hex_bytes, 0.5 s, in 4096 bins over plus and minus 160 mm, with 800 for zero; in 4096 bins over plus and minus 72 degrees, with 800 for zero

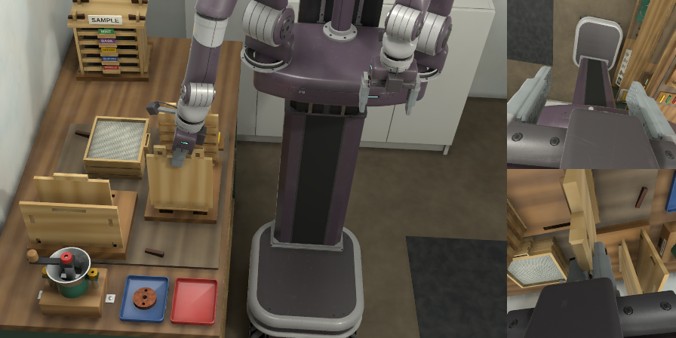R -142 1229 1200, -24 97 1, -4 0 -100, 9. L 335 1044 1203, 0 100 0, -100 0 5, 94. Base. Camera 1457, 3 72 69, 100 -3 0

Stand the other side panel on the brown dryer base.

81D807838800800800FFF804807801800800800000800800800
